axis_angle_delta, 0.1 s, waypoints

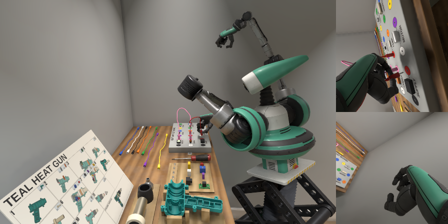R 478 -130 563, 32 -18 -93, 74 67 13, 12, tips 17 27 106, 17 66 108, 6 43 75, -10 40 66, -21 39 59. L 386 159 79, -10 75 -66, -99 -3 12, 2, tips 18 -34 106, 18 -57 108, 6 -45 65, -10 -42 58, -21 -41 52. Base. Camera -456 918 536, 81 -52 -27, -55 -83 -5

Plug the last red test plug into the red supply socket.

right position: 0.0 0.0 -0.1; rotation: -0.47 -0.63 -0.61 0.3; gripper: 1.4; thumb: 0.0 -0.1 0.1; index: 0.0 0.0 0.0; middle: 0.0 0.0 0.0; ring: 0.0 0.0 0.1; little: 0.0 0.0 0.0
left position: 0.0 0.0 -0.1; rotation: -0.94 0.15 0.31 0.2; gripper: 0.0; thumb: 0.1 -0.4 -0.1; index: 0.0 0.3 -0.2; middle: 0.0 0.0 0.1; ring: 0.0 0.0 0.1; little: 0.0 0.0 0.0
base: 0.0 0.0 0.0
